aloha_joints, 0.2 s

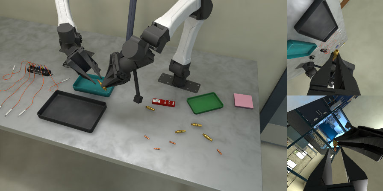R joints 41 1 134 -43 71 25, 368 62 191, 50 86 -3, -77 46 43, 27. L joints 18 -17 124 26 48 -97, 384 109 190, 31 -80 -51, 57 -27 78, 11. Camera 861 480 763, -62 -29 -73, -42 91 0
[0.314, -0.289, 2.156, 0.460, 0.836, -1.685, 0.14, 0.712, 0.024, 2.333, -0.755, 1.239, 0.438, 0.36]

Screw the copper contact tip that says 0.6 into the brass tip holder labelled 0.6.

[0.314, -0.289, 2.156, 0.460, 0.836, -1.685, 0.08, 0.764, -0.002, 2.334, -0.744, 1.285, 0.013, 0.36]
